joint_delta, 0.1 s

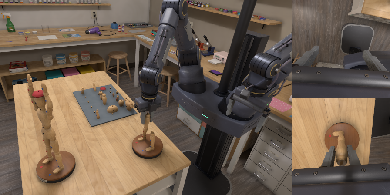R joints -32 47 -16 99 -11 42 -55, 457 -53 147, 0 0 -100, -99 11 0, 29. L joints 0 -14 0 137 -23 59 13, 240 255 266, 0 0 -100, 0 -100 0, 110. Torso joints 591. Base. Camera 923 499 707, -54 -66 -52, -80 60 7

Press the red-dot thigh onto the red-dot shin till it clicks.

R501499501496502508498510 L500502500500499498500500 B500500500
